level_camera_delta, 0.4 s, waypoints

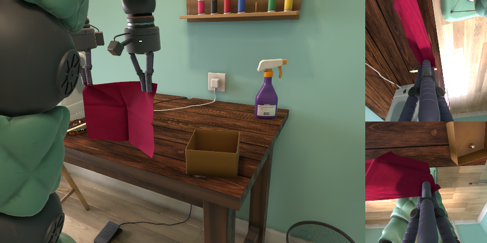R -98 179 668, 0 100 0, 100 0 0, 4. L -287 179 775, 0 100 0, -25 0 -97, 4. Camera 402, -2 38 92, 100 5 0

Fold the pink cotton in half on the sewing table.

R506529509500500500496 L505528510500500500496
